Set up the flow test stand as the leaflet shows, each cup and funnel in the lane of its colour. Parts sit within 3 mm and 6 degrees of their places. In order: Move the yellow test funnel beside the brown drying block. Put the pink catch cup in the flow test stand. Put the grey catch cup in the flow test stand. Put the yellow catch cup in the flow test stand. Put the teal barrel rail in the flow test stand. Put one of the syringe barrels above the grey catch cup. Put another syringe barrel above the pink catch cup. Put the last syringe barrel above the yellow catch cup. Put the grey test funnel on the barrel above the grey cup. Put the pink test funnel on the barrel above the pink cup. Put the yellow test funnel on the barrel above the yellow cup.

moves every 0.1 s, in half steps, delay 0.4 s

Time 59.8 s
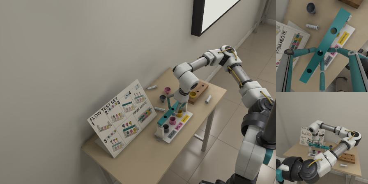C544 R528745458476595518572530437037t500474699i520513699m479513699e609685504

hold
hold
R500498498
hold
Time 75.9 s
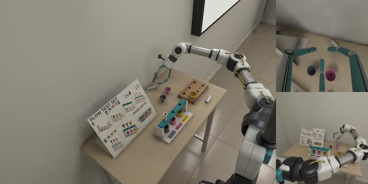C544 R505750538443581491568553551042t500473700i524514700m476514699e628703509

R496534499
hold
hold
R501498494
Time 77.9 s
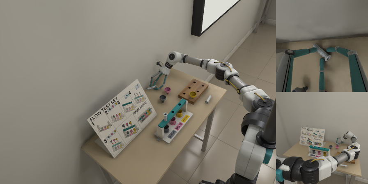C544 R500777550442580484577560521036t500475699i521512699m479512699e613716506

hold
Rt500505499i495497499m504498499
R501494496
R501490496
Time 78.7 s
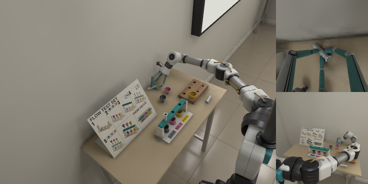C544 R500777550442580484577560521019t500484699i514508699m487507699e613716506

R511442461510492500500m504500499
R519434435520482500500t500501500m503499499
R526430401535466498500
R532428376548450496500
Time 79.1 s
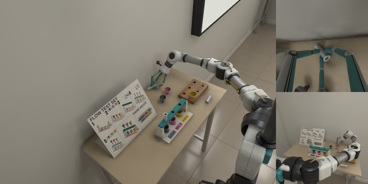C544 R500774549442580484577560521016t500486698i513507699m487506699e614715507

R536426358561436493500e569446503
R538426349570422491500
R541426345576414488500
R540430347578408483500
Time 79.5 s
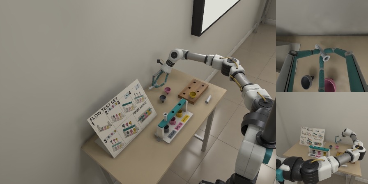C544 R503764539444582488574556538016t500486698i513507699m487506699e623710508

R538432349577406478500m504500499
R537434353576406474500
R538434351572404471500e461438493
R538434347569404466500e445428488
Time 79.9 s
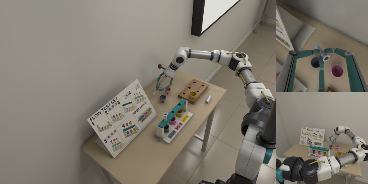C544 R509753516450587500550529582016t500486698i513507699m487506699e633701509

R538434347563408465500
R540440347557416464500
R538446359548430468500
R534456374539444472500m503499499
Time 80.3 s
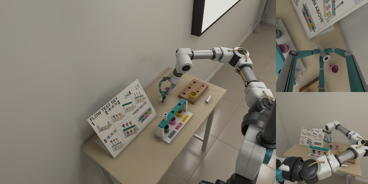C544 R516743493459590514500485599016t500486698i513507699m487506699e631692508

R526476403528460477500
R516502436518472484500
R510516465508484490500
hold
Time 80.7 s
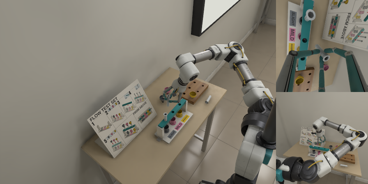C544 R523733470467591526452460578016t500486698i513507699m487506699e618680504

R504506493i496499499
hold
hold
hold
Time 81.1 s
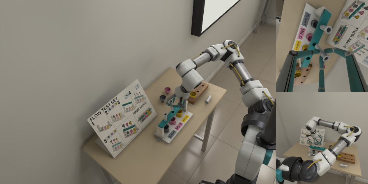C544 R526733460470590531437457565016t500486698i513507699m487506699e609674501

R500494502497498493500m504500499
R497490505494498488500
R497500505494498488500
R498512502495500493500
R503520497
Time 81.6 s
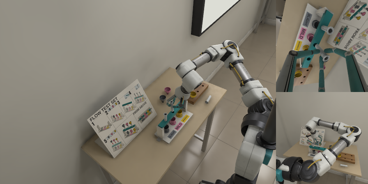C544 R526734460470590531437457565016t500486698i513507699m487506699e609674501

R504518493
R504514493
R501510494
R498506500
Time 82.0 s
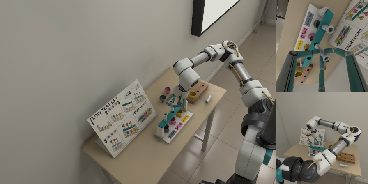C544 R526734461475593528434463565016t500486698i513507699m487506699e608675501

R498504502503500503500m503499499
R503504495513500513500e510492500
R514506485524500522500
R517510477527498525500
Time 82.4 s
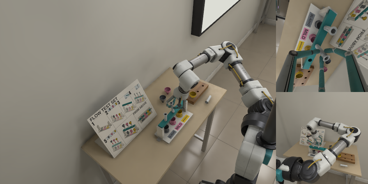C544 R526737460475593527434463566016t500486698i513507699m487506699e607676501

R517514477522498519500
R509520486
R506520491m504500499
R503516495
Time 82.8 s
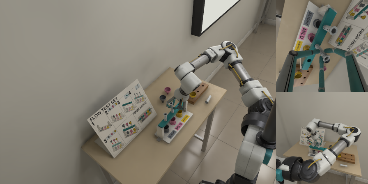C544 R526738461471590533436456563016t500486698i513507699m487506699e608675501

hold
hold
hold
hold
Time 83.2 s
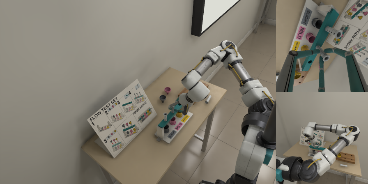C544 R528741459463583541440445558016t500486698i513507699m487506699e606674500

R500498498t500499500i497499499m502500499
R500500498t500494501i503502500m497503500
R500498498t500489501i508506501m491506501
Rt500488501i510507501m490507501
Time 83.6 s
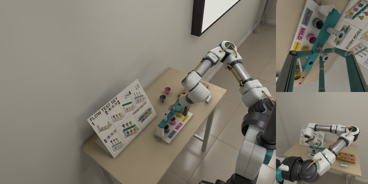C544 R528742459463583541440445558016t500486698i513507699m487506699e606675500

R501494496
R501492494
R501492494i501500500
R501488494
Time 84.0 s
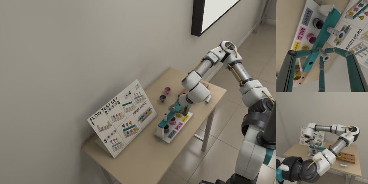C544 R528742459463584541440445558026t500480699i516509699m484509699e606675501

R501478496
R500462498502502500500
R501434496
R508414500500504498500
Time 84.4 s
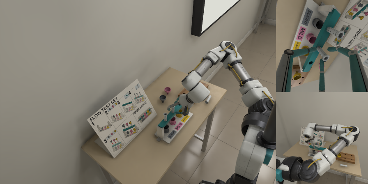C544 R528741458463584541440445558042t500473700i524514700m476514700e606675500

R540436521500508492500e551478503
R577474548500512484500
R604518568499518477500
R614542577500522471500
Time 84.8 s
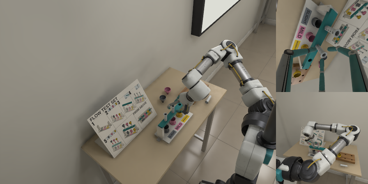C544 R528737459463583541440445558042t500473700i524513700m476514700e607672500

R616556577501526467500e582524516
R614562575504528466500e578512509
R612564574504530464500e575502504
R613566572506530464500e564498498
